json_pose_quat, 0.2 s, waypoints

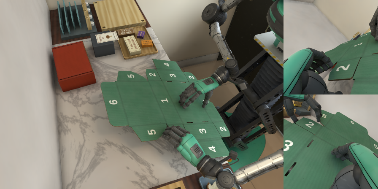R 419 42 25, 41 20 -89, 90 2 43, 96, tips 15 -13 123, 21 106 124, 3 107 125, -13 107 122, -28 104 102. L 576 176 60, 37 -65 -66, -19 64 -74, 57, tips 15 -11 124, 21 -83 125, 4 -83 125, -12 -83 122, -27 -85 109. Base. Camera 795 482 779, -18 -59 -79, -96 29 0
{"right": {"position": [0.419, 0.042, 0.025], "rotation": [0.084, 0.664, 0.709, 0.222], "gripper": 0.096, "thumb": [0.015, -0.013, 0.123], "index": [0.021, 0.106, 0.124], "middle": [0.003, 0.107, 0.125], "ring": [-0.013, 0.107, 0.122], "little": [-0.028, 0.104, 0.102]}, "left": {"position": [0.576, 0.176, 0.060], "rotation": [0.134, -0.166, 0.896, -0.390], "gripper": 0.057, "thumb": [0.015, -0.011, 0.124], "index": [0.021, -0.083, 0.125], "middle": [0.004, -0.083, 0.125], "ring": [-0.012, -0.083, 0.122], "little": [-0.027, -0.085, 0.109]}, "base": [0.000, 0.000, 0.000]}

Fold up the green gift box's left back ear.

{"right": {"position": [0.421, 0.041, 0.017], "rotation": [0.087, 0.665, 0.708, 0.221], "gripper": 0.091, "thumb": [0.015, -0.012, 0.123], "middle": [0.004, 0.103, 0.126]}, "left": {"position": [0.575, 0.155, 0.060], "rotation": [0.126, -0.168, 0.897, -0.389], "ring": [-0.012, -0.084, 0.122]}}
